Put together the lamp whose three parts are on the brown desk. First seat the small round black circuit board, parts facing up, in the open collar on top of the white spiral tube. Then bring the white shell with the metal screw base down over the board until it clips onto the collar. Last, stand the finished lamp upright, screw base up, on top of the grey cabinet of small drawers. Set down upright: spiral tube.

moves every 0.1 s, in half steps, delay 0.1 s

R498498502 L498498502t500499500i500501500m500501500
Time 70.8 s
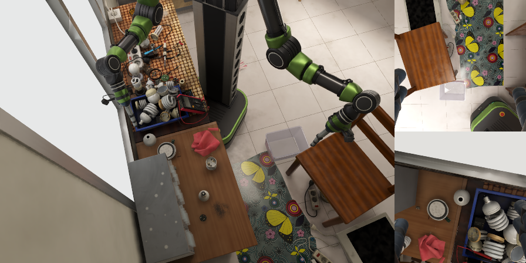C567 R406787397496599484447512584126t500425646i512574647m488574647e431745501 L620786360511598481401508485126t500575645i512426647m488426647e569735432

R499486496498498502500 L490500492498500500500t500491500i500509500m500509500
R500468486497496505500 L477506474496502499500t500488500i500512500m500512500
R501440471491492508500 L457512451493502497500t500489500i500511500m500511500
R501416461488490512500 L437518432491504497500t500489500i500511500m500511500
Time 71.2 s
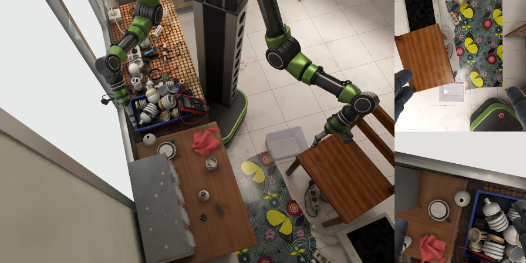C567 R406784396495598483445512583126t500425646i512574647m488574647e431745500 L618786357511597479401508486113t500566646i512436647m488436647e568735432

R502398455486488515500 L421522420491504495500t500489500i500511500m500511500
R504386453487488517500 L410524414489504496500t500489500i500511500m500511500
R506378454485488517500 L402524416487504496500t500489500i500511500m500511500
R509374458485488517500 L398524418487504498500t500489500i500511500m500511500
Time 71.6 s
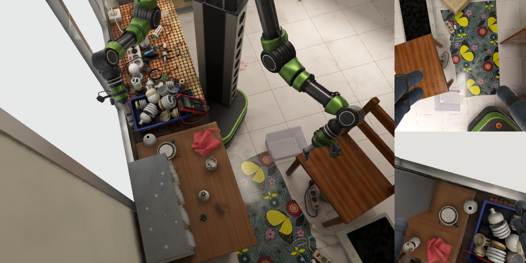C567 R407767387488596475439513578126t500425646i512574647m488574647e429744494 L605791343513596474401510487088t500553646i512448647m488448647e563735429

R512374463485488517500 L395522423487504498500t500489500i500511500m500511500
R515372469485490517500 L392522426487504498500t500489500i500512500m500512500
R516372473483490517500 L386522431486502500500t500497500i500503500m500503500
R518370477483492517500 L383522435486502500500t500484497i500512498m500512498
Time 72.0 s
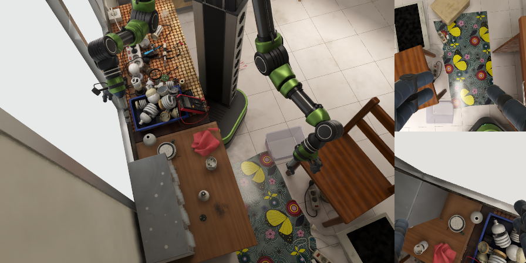C567 R408746381480592465433513573126t500425646i512574647m488574647e428741486 L588795330513594468401510489063t500541646i512461647m488461647e557736426

R519370482483492517500 L380520442486504500500t500497499i500502499m500502499
R522370488483492517500 L377520448488504500500t500484497i500513498m500513498
R523370494482492515500 L376520455488504502500t500503501i500499501m500499501
R524370500482494515500 L373520459488502502500
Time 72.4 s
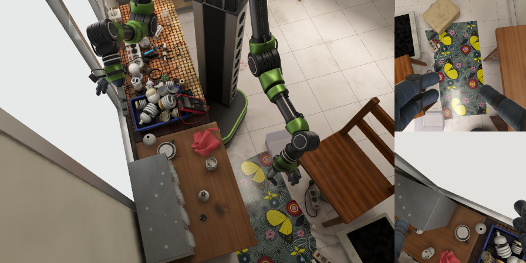C567 R412724377473585456428512568126t500425646i512574647m488574647e428737477 L567799320513591461401509490044t500530644i512469646m488469646e550737424

R527370505480494516500 L372520464486502502500
R526370512480496516500 L371520468488502502500
R529370517480496514500 L368520476488504502500
R528370523480496514500 L367520483489504504500t500501500
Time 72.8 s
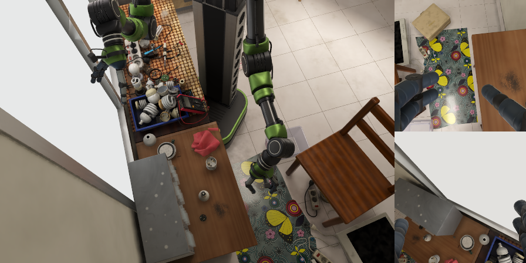C567 R416702377467577446425513564126t500425646i512574647m488574647e429733469 L546803313511589455401508490053t500535645i512466647m488466647e543738424

R529374529480496512500 L366520489489502504500
R529376536478498512500 L367518493489502504500
R530378543477500510500 L366518499489502504500
R529378550477500510500 L365518505489502504500
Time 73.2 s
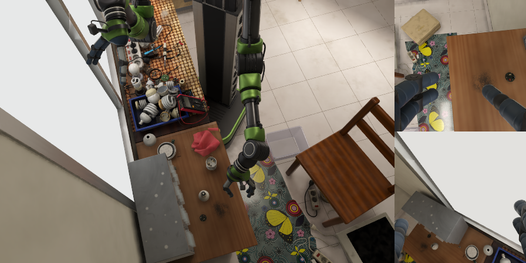C567 R421681381463567436422515561126t500425646i512574647m488574647e431727460 L524806311509586450401505491053t500536645i512465647m488465647e536738425

R528382556477500508500 L366518513489502506500
R527388560477500508500 L371518518489502506500
R522404559479500506500 L386516522491502506500
R519422553482500503500 L404512523490502504500
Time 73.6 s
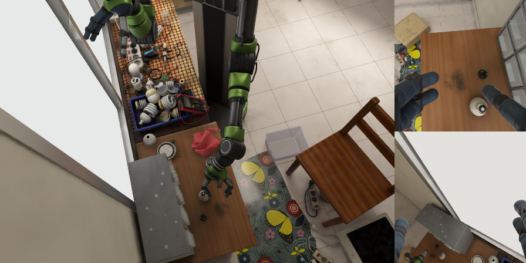C567 R426661389459556428421519559126t500425646i512574647m488574647e435719451 L501810312506583445400502492053t500536645i512465647m488465647e529739427

R513446538488500502500 L434508518494502503500
R506470523 L464502512
hold
hold
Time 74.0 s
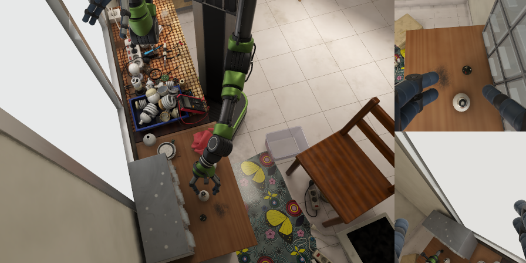C567 R428653395459551424421522557126t500425646i512574647m488574647e437714446 L491811315505582443400501493053t500536645i512465647m488465647e526740429

hold
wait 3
R499498506
R497496509 L499496504
hold
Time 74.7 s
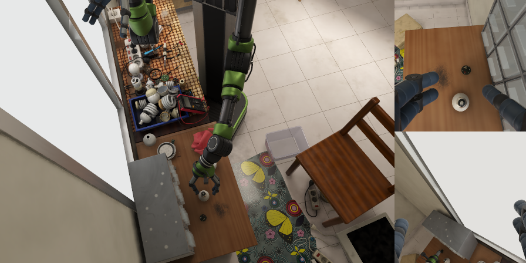C567 R428652395459551424421521557126t500425646i512574647m488574647e437714446 L491811315504582443400500493053t500536645i512465647m488465647e526740429

hold
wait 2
R501500504 L498496502
R501504504
R499506504e498510502 Le500506500
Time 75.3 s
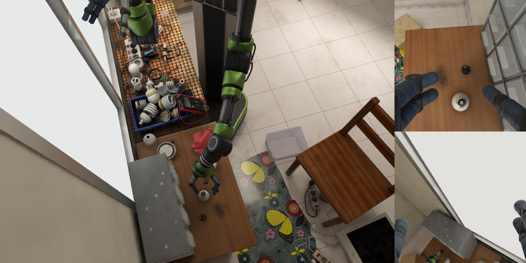C567 R428652395459551424421522558126t500425646i512574647m488574647e437713446 L491811315504582443400500493053t500536645i512465647m488465647e526740429

R499510504e498512500
R499512504e498516498 Le500518502
R499516504e498518500 L501496504e501520504
R499520504e498522500 Le501524504
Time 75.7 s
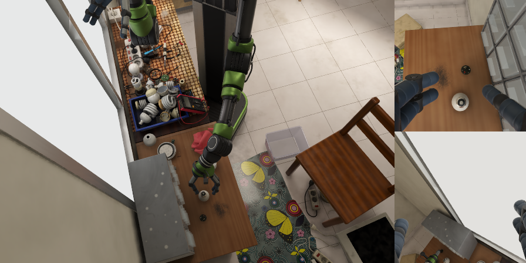C567 R428654395459551424421521558126t500425646i512574647m488574647e437715446 L491811315504582443400500493053t500536645i512465647m488465647e526742429

R499524504e498526500 Le501526504
R499526504e498530500 Le501530504
R499528504e498532500 Le501532504
R499532504e498536500 Le500536502
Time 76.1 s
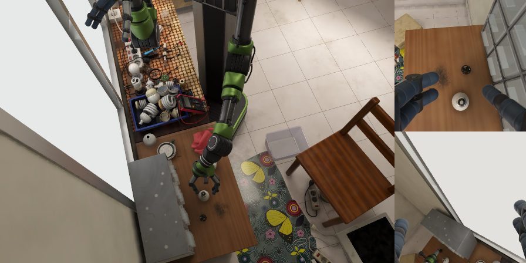C567 R428658395459551424421521558126t500425646i512574647m488574647e437719446 L491811315504582443400500493053t500536645i512465647m488465647e526746431

R499536504e498538500 Le500540502
R499540504e498542500 Le500542502
R501542504e500544500 L498496502e500544502
R501544504e500546500 Le500546502
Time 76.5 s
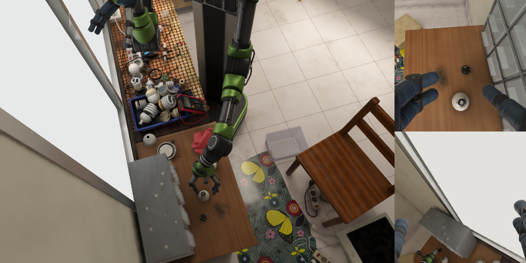C567 R428664395459551424421521558126t500425646i512574647m488574647e437725446 L491811315504582443400500493053t500536645i512465647m488465647e526753432

R501546504e500548500 Le500548500
R499548504e498552500 Le500550500
R499550504e498554500 Le500552498
R499552504e498556500 L500498502e499552496
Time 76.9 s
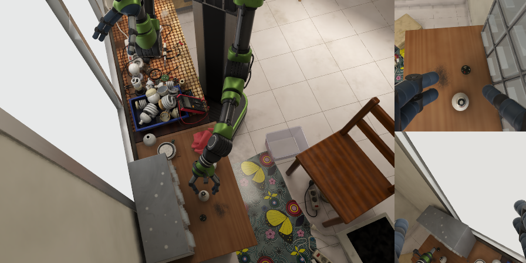C567 R428672395459551424421521558126t500425646i512574647m488574647e437733446 L491810315504582442400500493053t500536645i512465647m488465647e527761433

R499554504e498556502 Le499552496
R499556504e499558504 Le499552494
R499556504e499560504 Le499552492
R499558504e499562506 Le499552492
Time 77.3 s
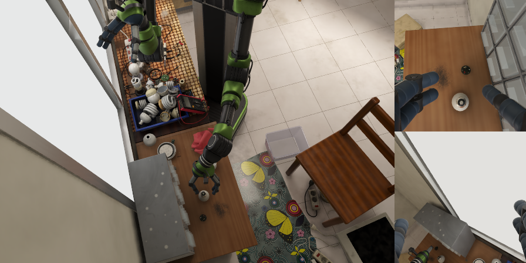C567 R428681395459551424421521558126t500425646i512574647m488574647e437742446 L491811315504582443400500493053t500536645i512465647m488465647e527770433

R499558504e499562506 Le498550490
R499560504e499562508 Le498550490
R499556504e499558504 Le498548488
R499554504e499558504 Le498548488
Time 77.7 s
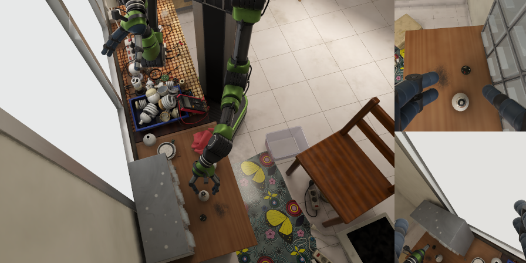C567 R428691395459551424421522558126t500425646i512574647m488574647e437752447 L491810315504582443400500493053t500536645i512465647m488465647e526778432

R499550504e498554500 Le498546486
R501552504e498554502 Le498546486
R501550504e500552500 Le495546485
R500550502e500554500 Le495546485
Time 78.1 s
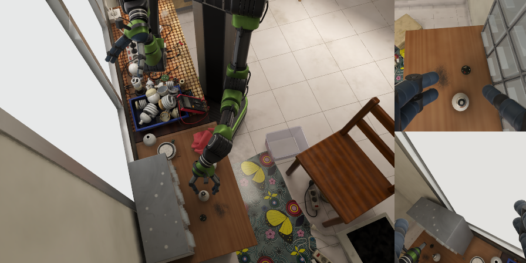C567 R428700395459551424421522558126t500425646i512574647m488574647e437761447 L491810315504582442400500493053t500536645i512465647m488465647e526786430

R498550502e498554500 Le495546483
R499550504e498554500 Le495544483
R499550504e498554500 Le495544481
R499552504e498554500 Le495544481
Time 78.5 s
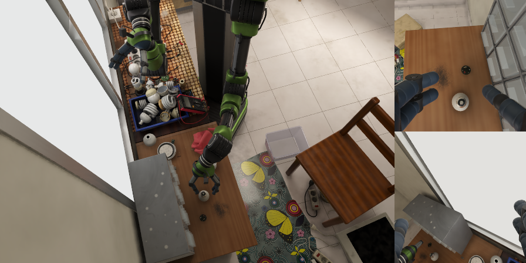C567 R428709395459551424421522558126t500425646i512574647m488574647e437770447 L491810315504582442400500493053t500536645i512465647m488465647e525794428

R499552504e498554500 Le494544479
R499552504e498554500 Le494544479
R499548504e500552498 Le494542477
R498546502e499550496 Le494542477
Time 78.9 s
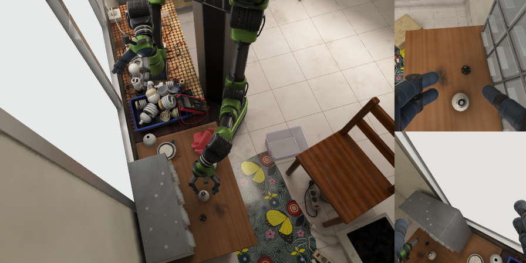C567 R428718395459551424421521558126t500425646i512574647m488574647e437779447 L491810315504582442400500493053t500536645i512465647m488465647e525802424

R500544502e499548494 Le494540477
R500542502e499546494 L498498502e494540475
R501540504e499542496 Le494536477
R499536504e500540498 Le494530479
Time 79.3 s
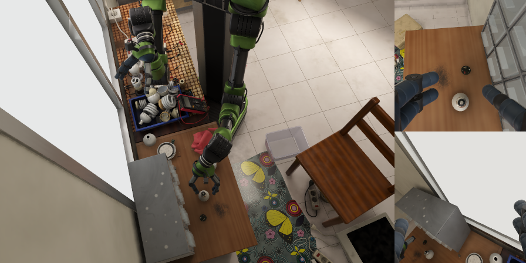C567 R428726395459551424421521558126t500425646i512574647m488574647e437787446 L491811315504582443400500493053t500536645i512465647m488465647e524809421

R499534504e498536500 Le497526482
R499530504e498534502 Le497522484
R499528504e498532502 L500500502e497520484
R499524504e498528502 Le498518486
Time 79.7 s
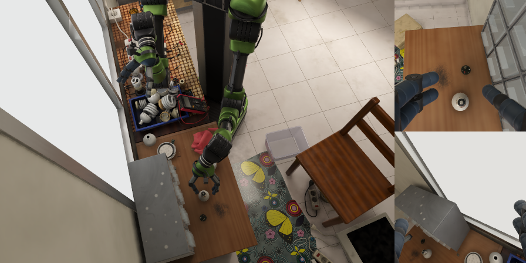C567 R428732395459551424421522558126t500425646i512574647m488574647e437793446 L491811315504582443400500493053t500536645i512465647m488465647e523813418

R499522504e498524502 Le498516488
R499518504e498520502
R499514504e498518502
R500510502e498514502
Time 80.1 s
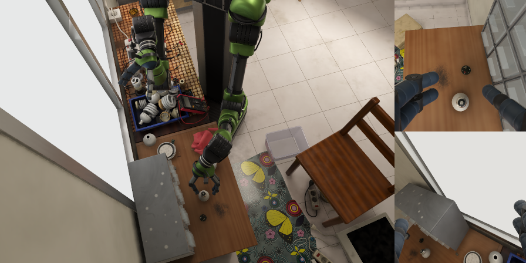C567 R428736395459551424421522558126t500425646i512574647m488574647e437797446 L491811315504582443400500493053t500536645i512465647m488465647e523816416

R500506502e498510500
hold
hold
R499500504
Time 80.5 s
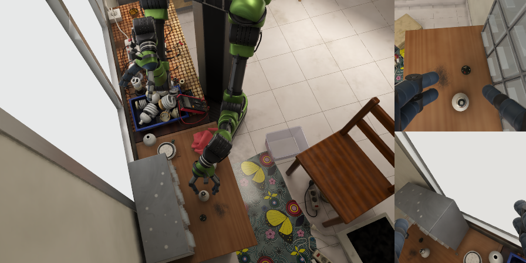C567 R428737395459551424421522557126t500425646i512574647m488574647e437798446 L491811315504582443400500493053t500536645i512465647m488465647e522817415

hold
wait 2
L498508498505494503500
L498518490509486505500
L497528484514476508500
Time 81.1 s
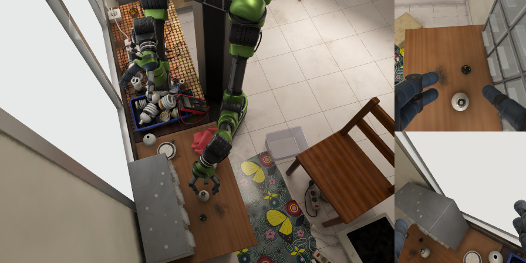C567 R428737395459551424421522557126t500425646i512574647m488574647e437798446 L491812315505583444400499491053t500536645i512465647m488465647e522817415

L496538478518470511500
L495546472523462514500
L496554468525456516500
L498560466527452518500
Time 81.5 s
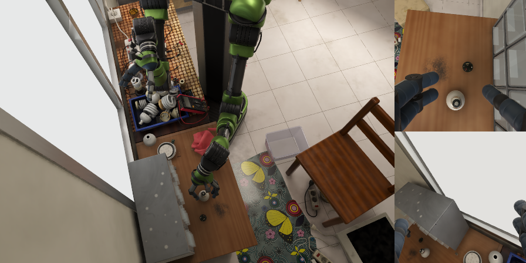C567 R428737395459551424421521557126t500425646i512574647m488574647e437798446 L490818310508589455404495473053t500536645i512465647m488465647e521815412

L498564464530450519500
L497564462530448519500
L497564462530448519500
L497566462532448519500
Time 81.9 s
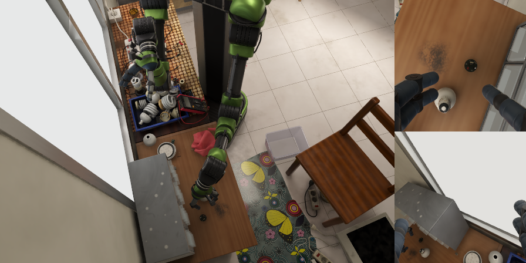C567 R428737395459551424421521557126t500425646i512574647m488574647e437798446 L490830304509596474417493445053t500536645i512465647m488465647e520811407

L497566462530450519500
L498562464527452518500
L496558468525458516500
L495558470516470511500
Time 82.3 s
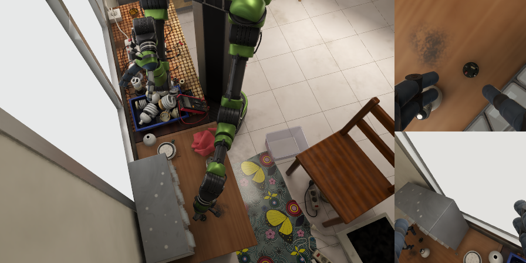C567 R428737395459551424421521557126t500425646i512574647m488574647e437798446 L489841298503600494437498423053t500536645i512465647m488465647e518804399

L490556475
L485550482
L484538489
L487522496
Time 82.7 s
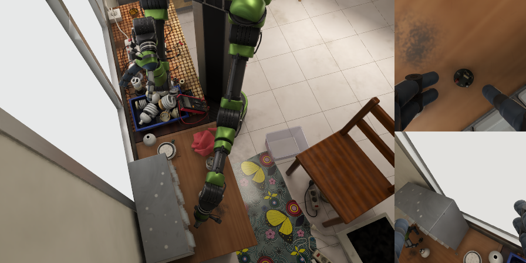C567 R428737395459551424421521557126t500425646i512574647m488574647e437798446 L487851294500600500445500417053t500536645i512465647m488465647e518797393

L494510499
hold
hold
hold
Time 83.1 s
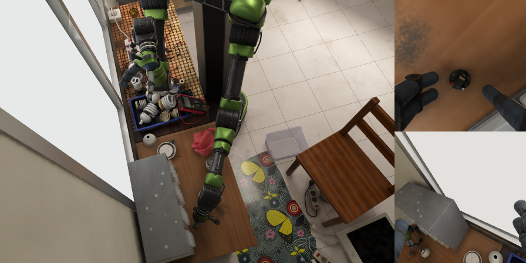C567 R428737395459551424421521557126t500425646i512574647m488574647e437798446 L486853293500600500445500417053t500536645i512465647m488465647e517796392

L499508504t500496500i500504500m500504500
L499518504t500495500i500505500m500505500
L499522504t500495500i500505500m500505500
L498518502t500495500i500505500m500505500
L498512502t500495500i500505500m500505500
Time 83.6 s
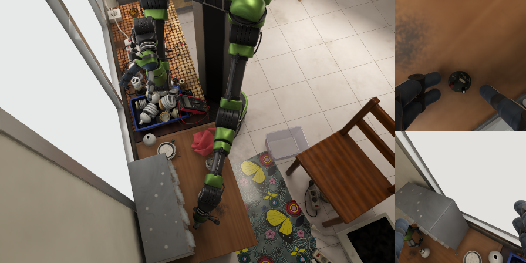C567 R428737395459551424421521557126t500425646i512574647m488574647e437798446 L486856293500600500445500417046t500532645i512469647m488469647e517796392

Lt500495500i500505500m500505500
L501500504t500495500i500505500m500505500
Lt500495500i500505500m500505500
Lt500495500i500505500m500505500
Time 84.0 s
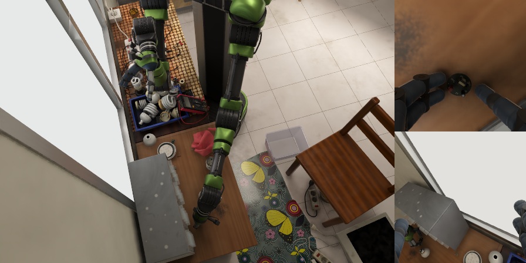C567 R428737395459551424421521557126t500425646i512574647m488574647e437798446 L486857293500600500445500417035t500527645i512475647m488475647e517796392

Lt500495500i500505500m500505500
Lt500495500i500505500m500505500
Lt500495500i500505500m500505500
Lt500495500i500505500m500505500
